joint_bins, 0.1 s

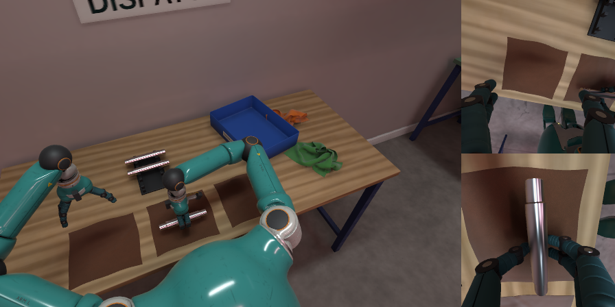R joints 104 47 -66 122 93 -95 -74, 375 -46 45, -1 0 -100, -99 16 1, 23, tips 0 -20 145, 12 21 146, -12 21 146. L joints 109 71 -50 104 -72 113 -26, 459 216 214, 0 0 -100, 0 -100 0, 126, tips 0 75 145, 12 -74 147, -12 -74 147. Torso joints 411. Base. Camera -181 104 977, 58 -37 -72, -53 -85 1

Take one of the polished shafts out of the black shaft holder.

127 128 127 128 127 129 128 17 128 128 128 128 128 128 128 128 128 128 128 128 128 128 128 128 255 128 128 128 128 128 128 128 128 128 128 128 128 128
